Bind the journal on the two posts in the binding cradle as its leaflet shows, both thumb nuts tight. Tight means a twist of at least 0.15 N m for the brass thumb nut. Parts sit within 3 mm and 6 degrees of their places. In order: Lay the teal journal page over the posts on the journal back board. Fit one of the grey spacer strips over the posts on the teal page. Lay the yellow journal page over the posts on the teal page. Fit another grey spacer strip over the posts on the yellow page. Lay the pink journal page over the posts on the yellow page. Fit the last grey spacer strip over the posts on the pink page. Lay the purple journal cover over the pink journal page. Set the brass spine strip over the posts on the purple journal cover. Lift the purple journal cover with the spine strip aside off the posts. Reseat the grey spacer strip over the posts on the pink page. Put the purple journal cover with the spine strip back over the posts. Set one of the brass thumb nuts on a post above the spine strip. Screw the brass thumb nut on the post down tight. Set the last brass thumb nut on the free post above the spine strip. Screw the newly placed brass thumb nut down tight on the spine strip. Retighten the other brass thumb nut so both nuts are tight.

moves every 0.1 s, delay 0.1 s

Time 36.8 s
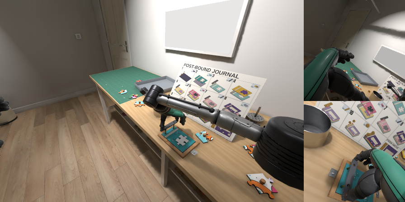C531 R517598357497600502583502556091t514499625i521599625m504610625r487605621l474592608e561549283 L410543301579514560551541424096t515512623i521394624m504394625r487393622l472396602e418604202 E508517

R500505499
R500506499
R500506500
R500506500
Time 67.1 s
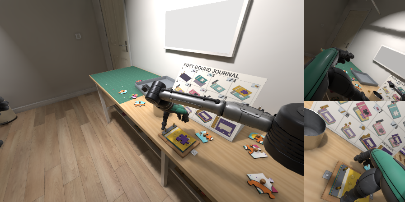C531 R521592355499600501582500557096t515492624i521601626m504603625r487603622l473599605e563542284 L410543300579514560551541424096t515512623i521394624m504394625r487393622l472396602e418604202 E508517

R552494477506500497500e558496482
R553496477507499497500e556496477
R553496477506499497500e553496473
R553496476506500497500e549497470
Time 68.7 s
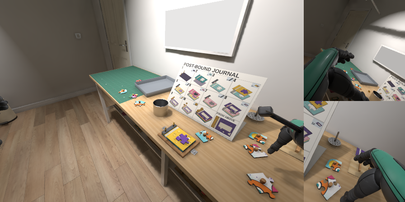C531 R609585320513594532579470554096t515492624i521601626m504603625r487603622l473599605e626540219 L410542300579514560551541424096t515512623i521394624m504394625r487393622l472396602e418604202 E508517

R553506480493500503500
R553507480492500504500
R553508480492500504500
R553508480491500504500
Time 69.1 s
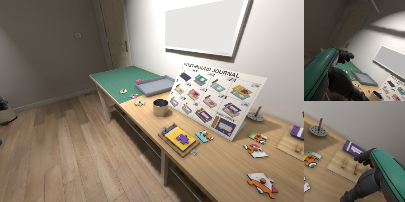C531 R631588311509597522580480557096t515492624i521601626m504603625r487603622l473599605e626541203 L410542300579514560551541424096t515512623i521394624m504394625r487393622l472396602e418604202 E508517

R553508480491500504500
R553508480491500503500
R553508480492500503500
R552508480492500503500e501502501
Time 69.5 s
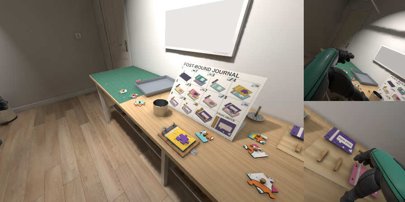C531 R653592302503600509580492559096t515492624i521601626m504603625r487603622l473599605e625541197 L409542300579514560551541424096t515512623i521394624m504394625r487393622l472396602e418604202 E508517

R545508483493500503500e502502504
R535508486494499502500e501501505
R523508491e501500504
R514508494
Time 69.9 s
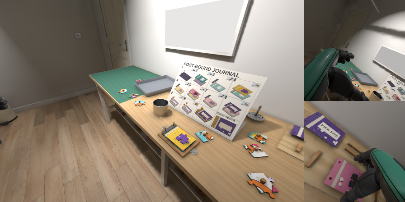C531 R670595295499600500580501560096t515492624i521601626m504603625r487603622l473599605e625541198 L409542300579514560551541424096t515512623i521394624m504394625r487393622l472396602e417604201 E508517

R507505497
R502502499
hold
hold
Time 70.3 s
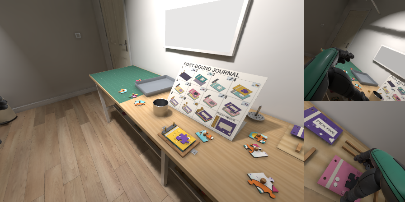C531 R673597294499600500580501560096t515492624i521601626m504603625r487603622l473599605e626541198 L409542300579514560551541424096t515512623i521394624m504394625r487393622l472396602e418604201 E508517

R500506500
R500513499
R500518499501501499500
R500517499
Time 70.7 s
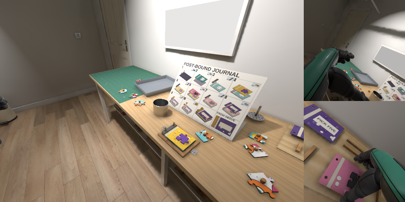C531 R673601294499600500580501560096t515492624i521601626m504603625r487603622l473599605e626541199 L410542300579514560551541424096t515512623i521394624m504394625r487393622l472396602e418604202 E508517

R500513500
R500509500
R500505500
hold
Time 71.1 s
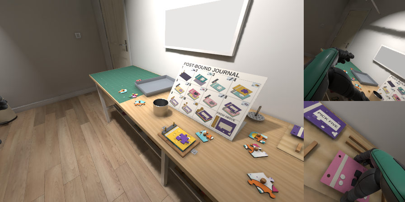C531 R673606294500600500580500559096t515492624i521601626m504603625r487603622l473599605e626541199 L409542300579514560551541424096t515512623i521394624m504394625r487393622l472396602e418604201 E508517

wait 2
Rt500505500i500497500m500495500r500495500l499497502
Ri500493500
Rt500505500m500495500
Rt500501500i500505498m500499500r500497500l500501500
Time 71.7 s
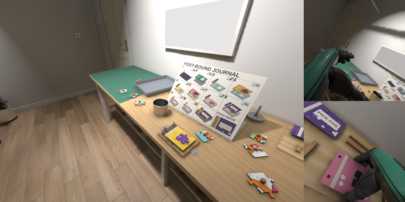C531 R673607294500600500580500559089t515494624i521598627m504599625r487599622l472596606e626541199 L409542300579514560551541424096t515512623i521394624m504394625r487393622l472396602e418604201 E508517

Rt500511502i500503500m500498500
Rt500519502i499496502m500496500
Rt500526502i499489503m500494501r500497500
Rt500522501m500493500r501495501
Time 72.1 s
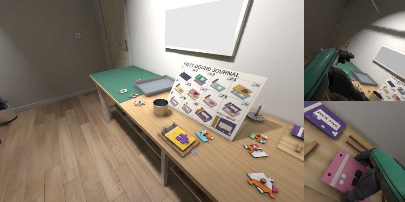C531 R673607294500600500580500559086t516498625i521601626m504598625r487599621l473596607e626541199 L409542300579514560551541424096t515512623i521394624m504394625r487393622l472396602e418604201 E508517

Rt500523500i500488502m500491500l499500500
Rr501494501
Ri500489502r500495501
Rl500501499
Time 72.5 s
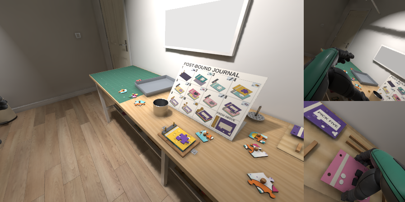C531 R673607294500600500581500559084t516499625i521599626m504597625r488598622l472594607e626541199 L409542300579514560551541424096t515512623i521394624m504394625r487393622l472396602e418604201 E508517

hold
R500494500
R500484500
R494473501
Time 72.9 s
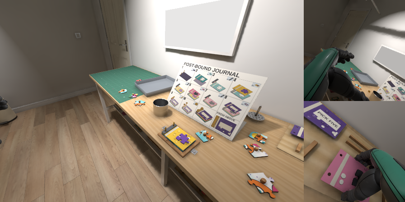C531 R673606294500600500580500559084t516499625i521599626m504597625r487598622l473592608e626541199 L410542300579514560551541424096t515512623i521394624m504394625r487393622l472396602e418604201 E508517

R483467503t498523500
R469471505
R456484508
R447494510e500503499 Le501500500
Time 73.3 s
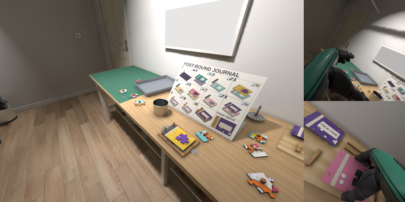C531 R666594295500600501581499559084t515499625i521599626m504597625r487598622l473592608e625540196 L409542300579514560551541424096t515512623i521394624m504394625r487393622l472396602e418604202 E508517

R445498510
R445498510500499500500
R445499509
R445498510
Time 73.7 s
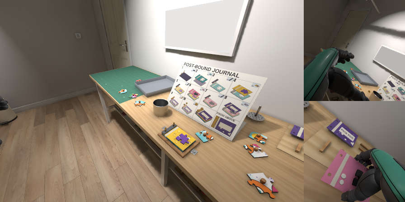C531 R644593299501600501580499559084t515499625i521599626m504597625r487598622l473592608e625541197 L410542300579514560551541424096t515512623i521394624m504394625r487393622l472396602e418604202 E508517

R445498510
R445498510499499501500
R445498510
R445498512
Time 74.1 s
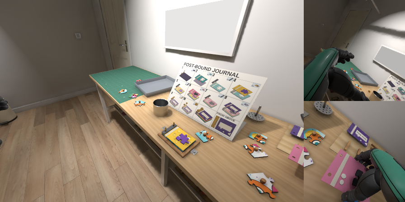C531 R621592303501600501580499560084t515499625i521599626m504597625r487598622l473592608e626540205 L410542300579514560551541424096t515512623i521394624m504394625r487393622l472396602e418604202 E508517

R446498513e500495539
R447498515e496493544
R448498517e493493547
R448500518e488496551
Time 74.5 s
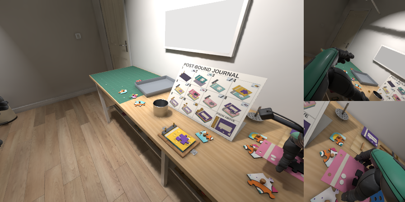C531 R598591308500600501580499560084t515499625i521599626m504597625r487598622l473592608e626539221 L410542300579514560551541424096t515512623i521394624m504394625r487393622l472396602e418604202 E508517

R449499520e483496553
R449499523499499501500e479496552
R450499525e475497551
R451499526e471497548
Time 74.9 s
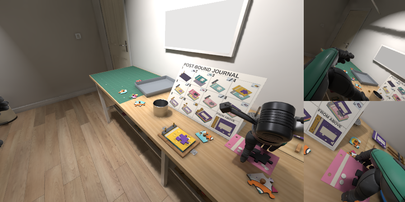C531 R576591317500600499580501561084t515499625i521599626m504597625r487598622l473592608e619537243 L409542300579514560551541424096t515512623i521394624m504394625r487393622l472396602e418604202 E508517

R452500527e467499546
R453499529501499500500e464499542
R453500529e461501539
R453499530e458501535
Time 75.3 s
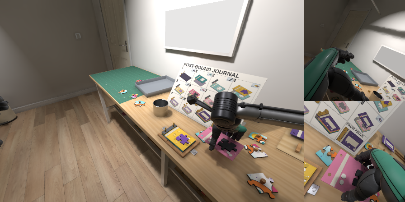C531 R556591328499600499579501561084t515499625i521599626m504597625r487598622l473593608e606536262 L410542300579514560551541424096t515512623i521394624m504394625r487393622l472396602e418604202 E508517

R453500530e455501532
R455500529
R457501527
R465504522
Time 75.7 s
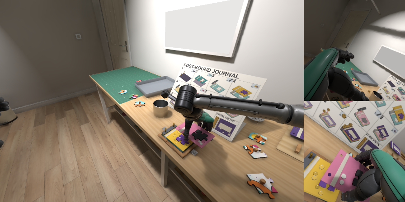C531 R536592340499600499579502561084t515499625i521599626m504597625r487598622l473593608e587537276 L410543301579514560551541424096t515512623i521394624m504394625r487393622l472396602e418605202 E508517

R477511515
R489514508
R496513503
R500509500
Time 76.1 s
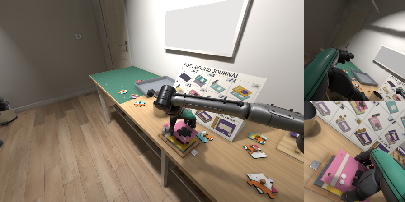C531 R525595347499600499579502561084t515499625i521599626m504597625r487598622l473593608e575540281 L410543300579514560551541424096t515512623i521394624m504394625r487393622l472396602e418605202 E508517

hold
R501500500
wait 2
R500501500500499500500
R500502500500498500500
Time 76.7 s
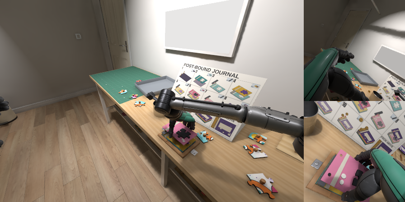C531 R525598347499600499579501562084t515499625i521599626m504597625r487598622l473593608e575541281 L410543300579514560551541424096t515512623i521394624m504394625r487393622l472396602e418605202 E508517

R499503500500498500500
R499504500e500498500
R500505499
R500505499
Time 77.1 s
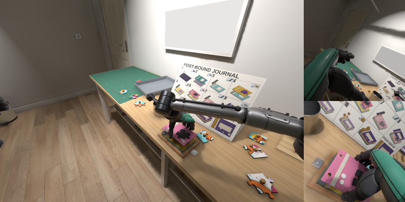C531 R525599347499600499577501563084t515499625i521599626m504597625r487598622l473593608e575541281 L410543300579514560551541424096t515512623i521394624m504394625r487393622l472396602e418605202 E508517

R500506499
R500506500
R500505500
R500505500
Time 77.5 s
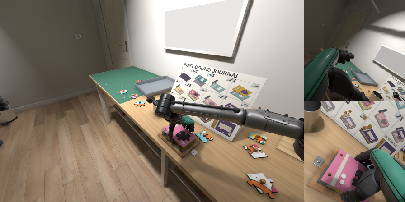C531 R525602347499600499577501563084t515499625i521599626m504597625r487598622l473594608e575542281 L410542300579514560551541424096t515512623i521394624m504394625r487393622l472396602e418604202 E508517

R500506500
R500506500
R500506499
R500505499
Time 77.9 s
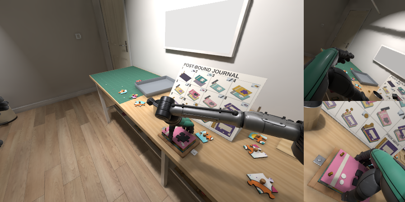C531 R525604347499600499577501563084t515499625i521599626m504597625r487598622l473594607e575544281 L410542300579514560551541424096t515512623i521394624m504394625r487393622l472396602e418604202 E508517

hold
R500498500
hold
hold
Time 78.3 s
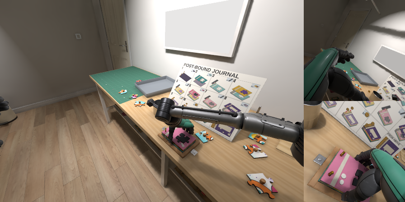C531 R525605347499600499577501563084t515499625i521599626m504597625r487598622l473594607e575544281 L410542300579514560551541424096t515512623i521394624m504394625r487393622l472396602e418605202 E508517

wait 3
Rt499511501i500495501m501496500r500498500l500501500
Rt500499500i500499500m500499500r500500501l500501500
Ri500501500m500501500r500501500
Rt500499500i500502500m500502500r500502500l500501499
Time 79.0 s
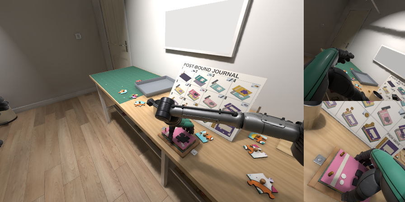C531 R525605347499600499577501563086t515498624i521600626m504598625r487599622l472595607e575544281 L410542300579514560551541424096t515512623i521394624m504394625r487393622l472396602e418604202 E508517

Rt500499500i500502499m500503500r500503500l500503499
Rt500498500i500502499m500503500r500503500l500504498
Rt500498500m500503500
Ri500504499
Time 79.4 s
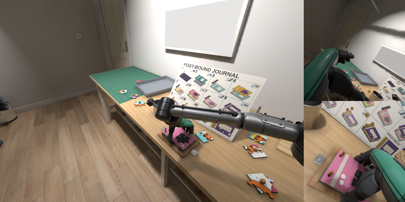C531 R525605347499600499577501563091t515495624i521600626m504601625r487602622l473595607e575544281 L410542300579514560551541424096t515512623i521394624m504394625r487393622l472396602e418604202 E508517

Ri500505498
hold
Rt500498500i500502499l499507497
Ri500501500
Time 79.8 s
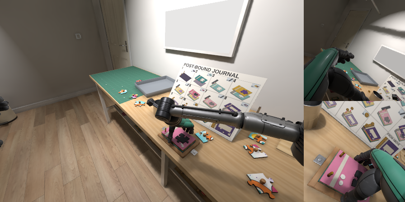C531 R525605347499600499577501563093t515494624i521602625m504603625r487603622l473594607e575544281 L410542300579514560551541424096t515512623i521394624m504394625r487393622l472396602e418604202 E508517

R500494500i500501500l499506497
R500484500
R504472498
R511465494501500499500
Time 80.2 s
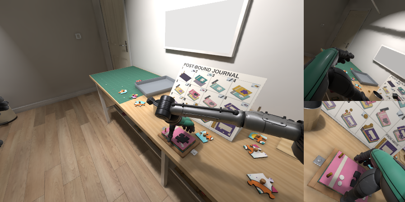C531 R525602347499600499577501563096t515492624i521602626m504603625r487603622l473600605e575543281 L410542300579514560551541424096t515512623i521394624m504394625r487393622l472396602e418604202 E508517

R524468489502500498500i500501500
R539482482503501498500e538488483
R549493477504501498500r501501500e545492477
R552497475504501497500e546495472
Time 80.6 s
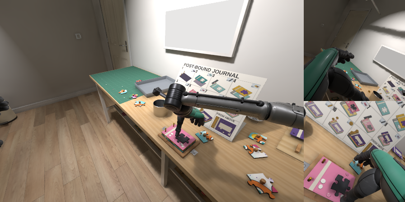C531 R534590343501600503578498563096t515492624i521602625m504603625r487603622l473599605e585537277 L410543300579514560551541424096t515512623i521394624m504394625r487393622l472396602e418604202 E508517

R551497475503501497500e545497468
R551496476503501497500e541498465
R551496476504501497500e538499462
R551495476504501497500e536499458
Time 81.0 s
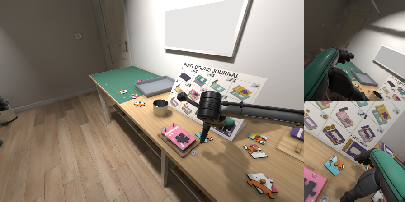C531 R556589333505600509578491562096t515492624i521602625m504603625r488604622l473599605e604536264 L409542300579514560551541424096t515512623i521394624m504394625r487393622l472396602e418604202 E508517

R551497475504501497500e533501455
R551497476504501497500e529502452
R550496476504501497500
R550495476504501497500
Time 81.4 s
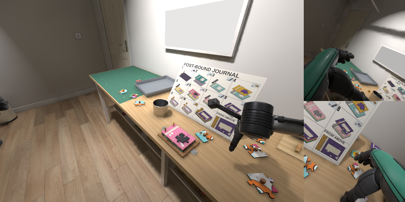C531 R578587323509598515579483560096t515492624i521602625m504603625r488604622l473599605e618536244 L409542300579514560551541424096t515512623i521394624m504394625r487393622l472396602e418604202 E508517

R551497476504501497500
R551497476504501497500
R551497477503501497500
R552498479503501498500
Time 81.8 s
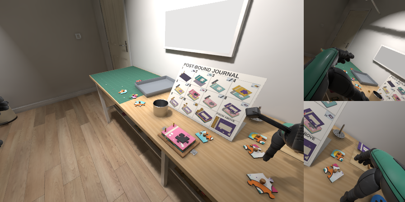C531 R600586314513597521578476558096t515492624i521602625m504603625r488604622l473599605e626539221 L410542300579514560551541424096t515512623i521394624m504394625r487393622l472396602e418604202 E508517

R553499482502501499500
R554501484500502500500
R555503487e496505468
R556504490498501502500e496505476
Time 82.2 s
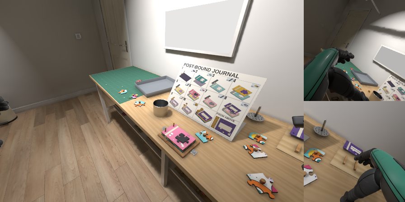C531 R622585306515596523579474556096t515492624i521602625m504603625r488604622l473599605e626541200 L410542300579514560551541424096t515512623i521394624m504394625r487393622l472396602e418605202 E508517

R556505492496501503500e498503485
R556505494495501503500e499501494
R556507494495501504500e500500501
R557507495495501504500e501500506
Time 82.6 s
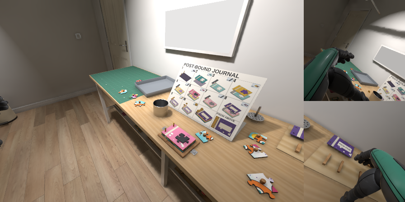C531 R646587302512598518580480556096t515492624i521603625m504603625r488604622l473599605e625542193 L410542300579514560551541424096t515512623i521394624m504394625r487393622l472396602e418604202 E508517

R557506496495501503500
R556507496495501503500
R556507496495502504500
R557507496495502504500
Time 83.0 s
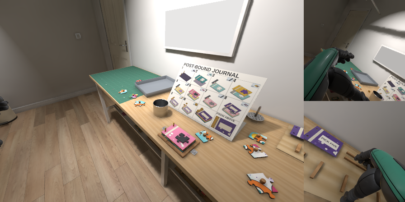C531 R669590300506599510582489556096t515492624i521602625m504603625r488604622l473599605e625542197 L409542300579514560551541424096t515512623i521394624m504394625r487393622l472396602e418604202 E508517

R556506496495501503500
R556506496494501503500
R550507496495501502500
R539508497497501501500
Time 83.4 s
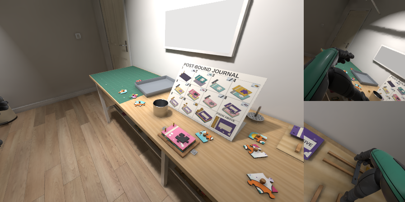C531 R693593298500600502583499555096t515492624i521603625m504603625r488604622l473599605e627540211 L409542300579514560551541424096t515512623i521394624m504394625r487393622l472396602e418604202 E508517

R526508497498501500500
R515507498
R508506499
hold
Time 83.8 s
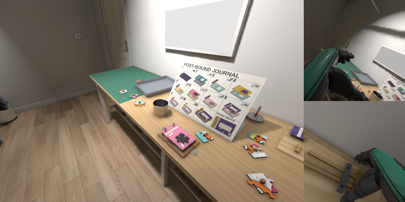C531 R705597296498600499584502555096t515492624i521603625m504603625r488604622l473599605e626541223 L409542300579514560551541424096t515512623i521394624m504394625r487393622l472396602e418604202 E508517

R501501500500500500500
R499500501
hold
hold
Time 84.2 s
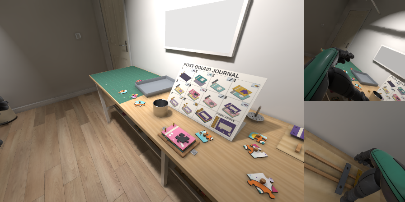C531 R706598296498600499584502555096t515492624i521603625m504603625r488604622l473599605e625541225 L410542300579514560551541424096t515512623i521394624m504394625r487393622l472396602e418604202 E508517

R500506500
R499513500500500499500e500500500
R499516500501500498500
R500515500
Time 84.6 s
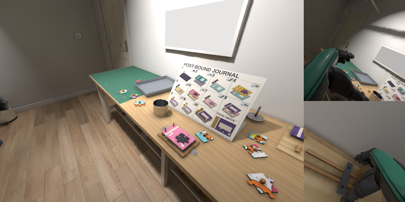C531 R706601296499600499584502555096t515492624i521603625m504603625r488604622l473599605e625542225 L410542300579514560551541424096t515512623i521394624m504394625r487393622l472396602e418604202 E508517

R500513499
R500509500500500499500
hold
R500501500
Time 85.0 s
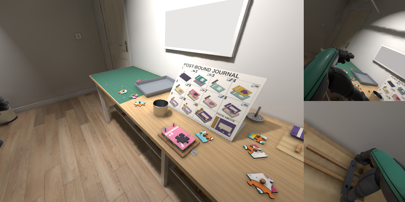C531 R706606297500600500584500555096t515492624i521603625m504603625r488604622l473599605e625543225 L410542300579514560551541424096t515512623i521394624m504394625r487393622l472396602e418604202 E508517

hold
hold
Rt500506500i500494500m500494500r500495500l500495502
Rt500511500i500489500m500489500r500490500
Rt500504501i500499500m500499500r500494500l499499501
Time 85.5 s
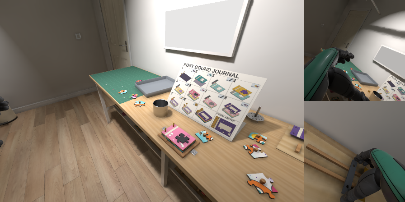C531 R706607297501600500584500555089t515495625i521599626m504599625r488601622l473595607e625543225 L410542300579514560551541424096t515512623i521394624m504394625r487393622l472396602e418604202 E508517

Rt500507502i500498501m500501500r500497500l499503499
Rt501513502i500494502m500501500
Ri500492502
Ri499490502m500497500r500499500l500499500
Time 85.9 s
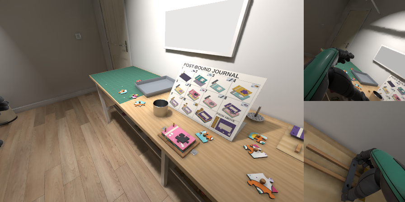C531 R706606297501600500584500555084t515499626i521600625m504597625r488596622l472596607e625543225 L410542300579514560551541424096t515512623i521394624m504394625r487393622l472396602e418604202 E508517

Ri499488502r500498500
Rm500498500
Rt500511500
Rt500512501i500489501r500499500
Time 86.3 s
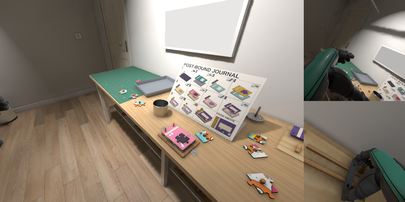C531 R706606297501600500584500555083t515499625i521599626m504595625r488594622l472594607e625543225 L410542300579514560551541424096t515512623i521394624m504394625r487393622l472396602e418604202 E508517

Rm500507500r500507499l500506498
Rt501512501
Rm500507499l500505497
Rm500507499r500504500l499505497
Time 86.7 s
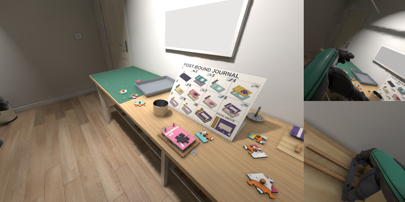C531 R706606297501600500584500555086t515499625i521599625m504601625r488600621l472600605e625543225 L410542300579514560551541424096t515512623i521394624m504394625r487393622l472396602e418605202 E508517

Ri499489502
Rr500503500l500501500
Rt502511501m500503500r500503500
hold
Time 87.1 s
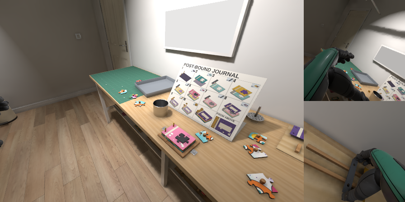C531 R706606297501600500584500555088t515500625i521600625m504606625r488604621l472603603e625543225 L410542300579514560551541424096t515512623i521394624m504394625r487393622l472396602e418605202 E508517

hold
hold
R500489500
R497477500
